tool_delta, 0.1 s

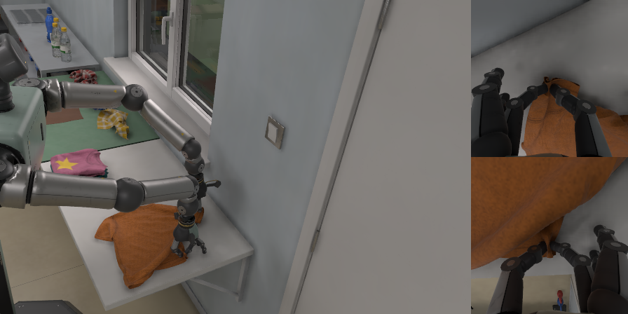R -38 1271 1230, -1 100 -1, 85 1 53, 0, tips 0 -11 145, 23 77 145, 0 7 146, -23 77 145. L 4 1239 1461, 15 98 9, 11 7 -99, 0, tips 0 9 145, 23 -79 145, 0 -9 146, -23 -77 145. Base. Camera 2049, 7 55 83, 99 -12 0

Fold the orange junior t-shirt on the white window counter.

R496502498498501501500t500525486i500500500m500462473r500500500 L501498499500501498500t500474485i500500500m500538474r500500500 B500500500
